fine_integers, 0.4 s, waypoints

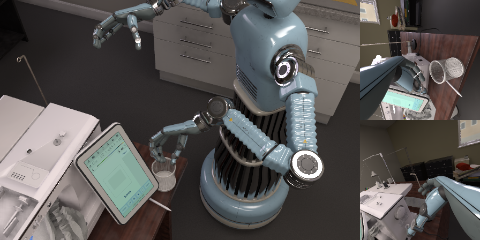R 552 -104 1185, 39 71 -58, 87 -49 0, 108, tips 16 23 126, 25 155 127, 7 155 127, -11 156 122, -28 156 103. L 513 197 929, 43 63 -65, -65 72 26, 20, tips 16 -71 127, 25 -108 127, 7 -108 127, -11 -108 122, -28 -111 106. Camera 763 843 1947, -27 -59 -77, -91 41 0
55232,-10385,118506,-21071,-12337,-10816,10800,1608,2282,12634,2492,15525,12730,655,15508,12731,-1140,15581,12247,-2802,15589,10297,51295,19718,92908,-7264,22629,6684,2036,1606,-7091,12726,2490,-10787,12691,661,-10766,12690,-1098,-10841,12208,-2768,-11126,10622

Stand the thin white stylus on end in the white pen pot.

55243,-10355,118538,-21077,-12332,-10819,10800,1608,2282,12634,2493,15526,12730,655,15507,12731,-1141,15580,12247,-2803,15589,10297,49490,21247,92401,-12499,23543,4679,1997,1613,-7112,12739,2489,-10806,12693,663,-10830,12647,-1099,-10800,12205,-2773,-11143,10623
